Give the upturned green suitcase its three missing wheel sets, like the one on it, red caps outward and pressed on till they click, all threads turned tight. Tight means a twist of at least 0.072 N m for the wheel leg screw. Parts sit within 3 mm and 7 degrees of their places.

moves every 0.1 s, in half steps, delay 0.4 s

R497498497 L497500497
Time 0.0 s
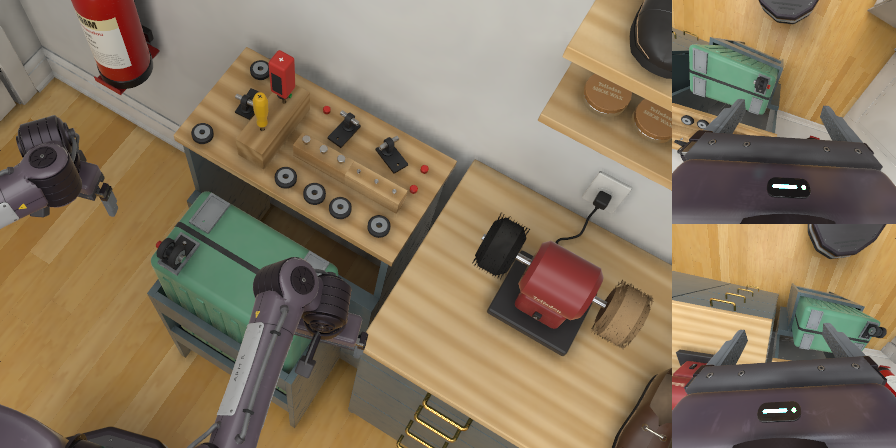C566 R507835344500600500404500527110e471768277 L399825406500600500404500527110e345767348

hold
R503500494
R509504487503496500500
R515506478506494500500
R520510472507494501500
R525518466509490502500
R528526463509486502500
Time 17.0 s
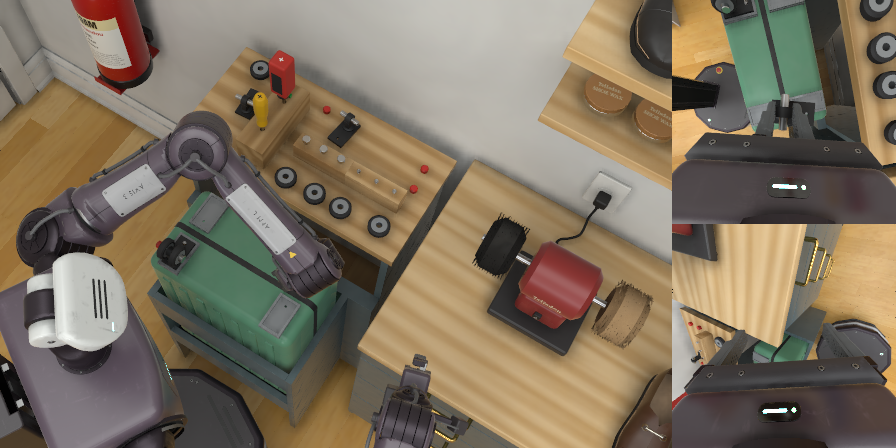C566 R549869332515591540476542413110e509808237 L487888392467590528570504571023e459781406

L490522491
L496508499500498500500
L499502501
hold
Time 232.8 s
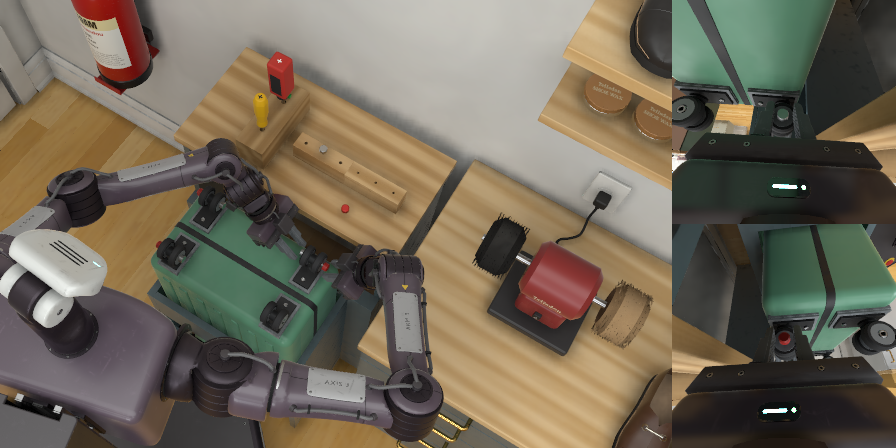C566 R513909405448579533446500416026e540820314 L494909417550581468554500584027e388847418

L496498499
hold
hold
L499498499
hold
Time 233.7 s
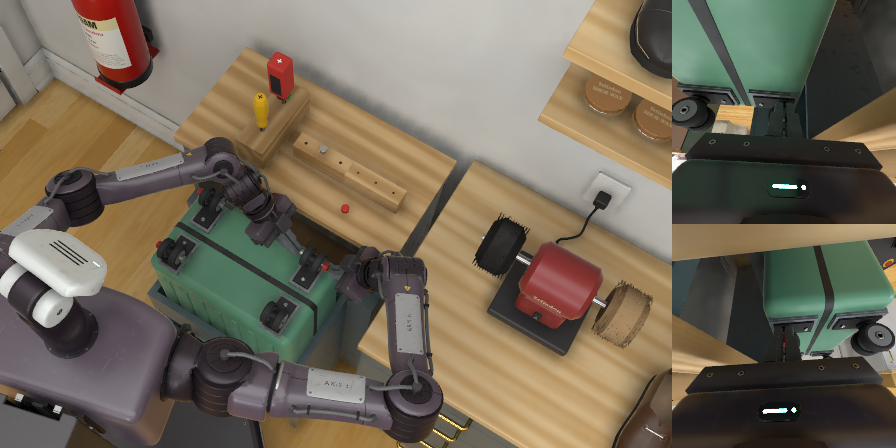C566 R514909405448579533446500416003e540820313 L494909418550581468554500584003e388846418

R492498503
hold
hold
hold
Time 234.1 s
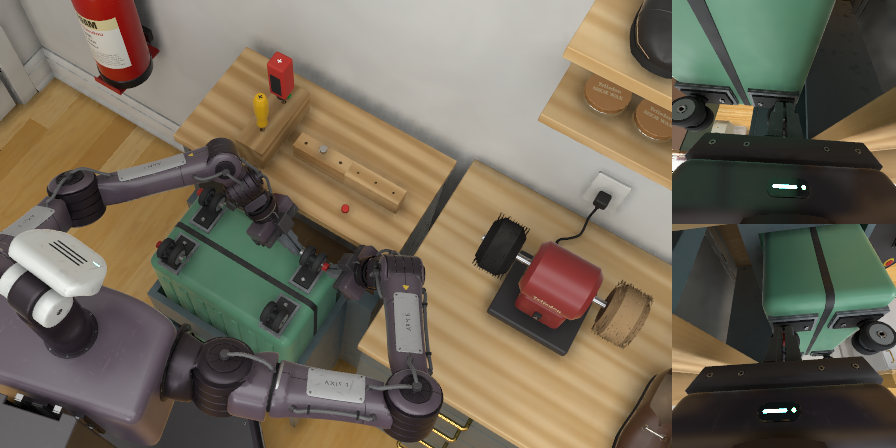C566 R513908405449579533446500416003e540820314 L495909417550581469554500584003e389846418

hold
hold
hold
hold
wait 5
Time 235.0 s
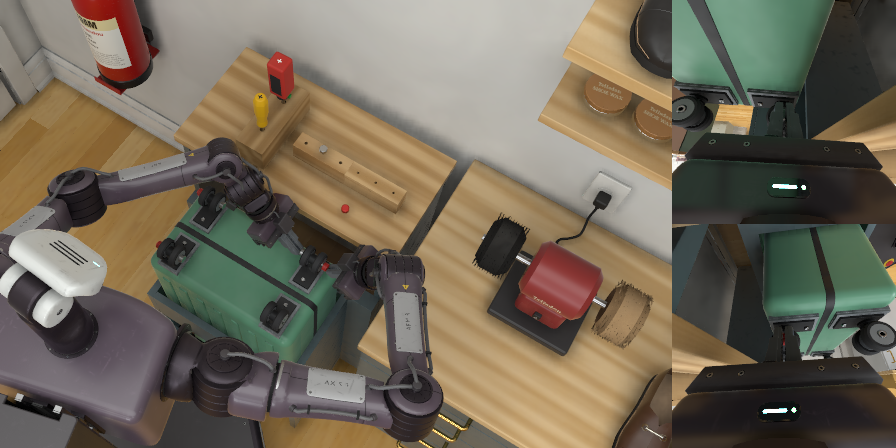C566 R513908405449580533446500416003e540820314 L495909417549581469554500584003e390846418

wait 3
R487496505 L508496488
R482496508 L512494487
R478494509 L516492482
R476494511 L519492479
hold
hold
R482498505 L511492483
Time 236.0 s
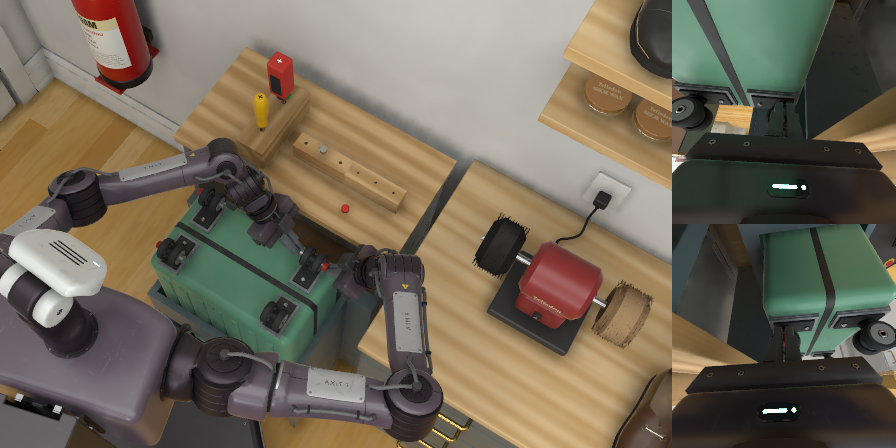C566 R513908406450580533446500416003e540820314 L495909418549582469553500585003e390846418

R489500500 L504494487
R492500500 L504496490
hold
L505496491498500496500
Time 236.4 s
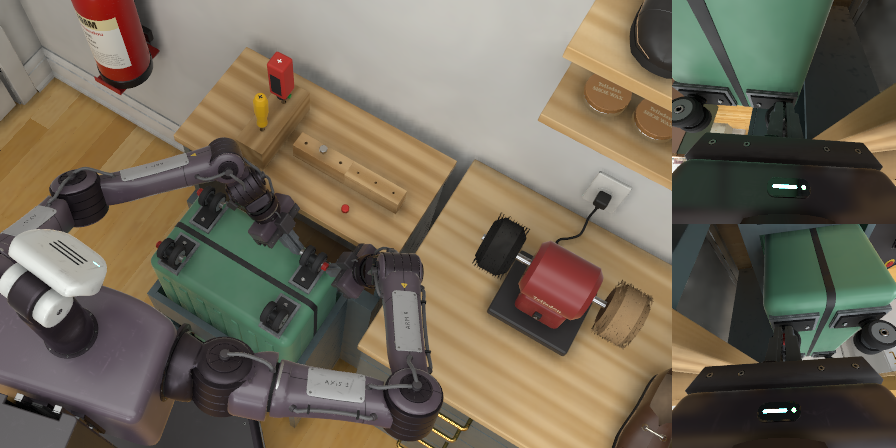C566 R513908406450580532445500416003e540820314 L495909418548582470553500585003e390845418

hold
hold
L504494490
R494498500 L502494491
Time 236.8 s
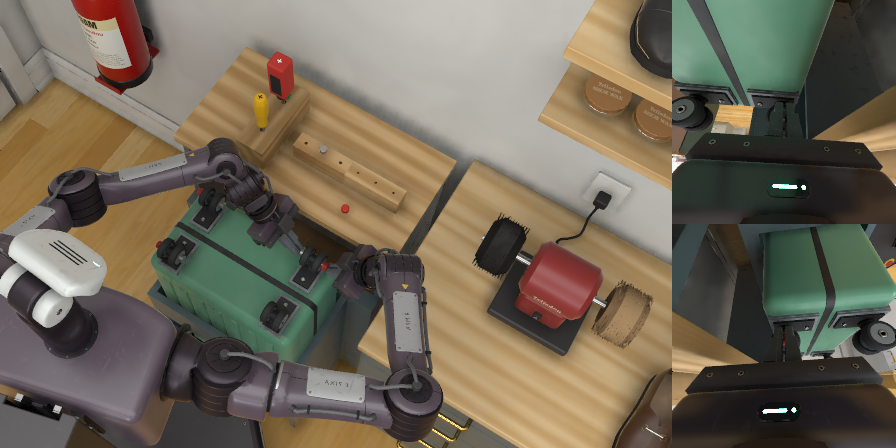C566 R513908406449580533446500416003e540820314 L495909417549581469554500584003e390846418

R498494496 L498492496
R507490493 L492488500
R519480488503498497500 L481480512503504497500
R525470488508492491531 L474470525510508495531
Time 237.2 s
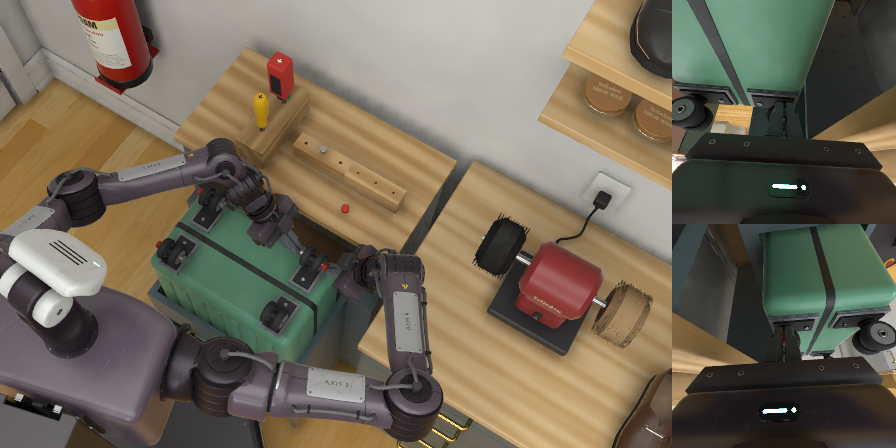C566 R513908406449579533446500416003e540820314 L495909417550581469553500585003e389846418

R521460503520482478500 L482460538528518490500
R514454521531470463500 L496454548548530487500
R510454536539458449500 L514452559563542485500
R506458549544450437500 L527454565576550485500
